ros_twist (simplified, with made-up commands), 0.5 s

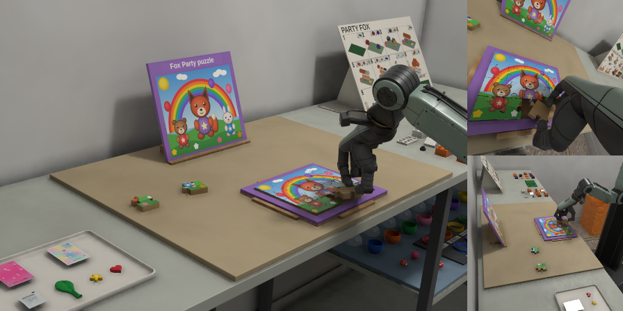R 477 -129 38, -10 13 -99, 53 -83 -16, 20, tips 23 28 129, 23 82 131, 9 52 78, -13 50 70. Base. Camera 324 1197 585, 29 -89 -35, -94 -33 6

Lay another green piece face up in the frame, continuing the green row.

twist: {linear: {x: 0.058, y: -0.164, z: 0.039}, angular: {x: -0.05, y: -0.09, z: 0.02}}
gripper: {position: 0.005}
thumb: {thumb_x: 0.000, thumb_y: 0.000, thumb_z: 0.000}
index: {index_x: 0.000, index_y: 0.000, index_z: 0.000}
middle: {middle_x: -0.001, middle_y: 0.002, middle_z: -0.003}
ring: {ring_x: 0.000, ring_y: 0.002, ring_z: -0.003}
cmd_vel: {linear: {x: 0.000, y: 0.000}, angular: {z: 0.000}}
